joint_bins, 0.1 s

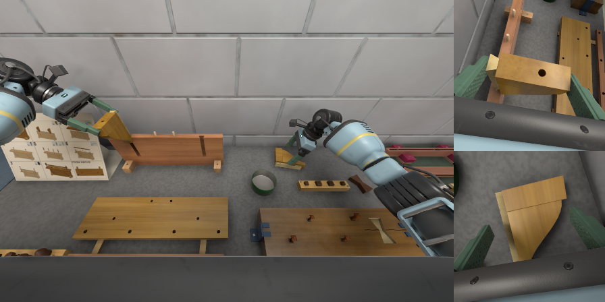R joints 75 32 -49 57 -105 84 -65, 612 -290 882, 6 34 -94, 98 -20 0, 103. L joints 89 50 -45 51 -68 106 -82, 552 399 1104, -1 -76 -65, -100 0 1, 100. Torso joints 478. Base. Head 0 47. Camera 142 0 1399, 68 0 -73, 0 -100 0

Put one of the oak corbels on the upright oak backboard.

128 128 128 128 128 128 128 239 127 128 127 127 127 128 127 192 128 128 128 128 128 128
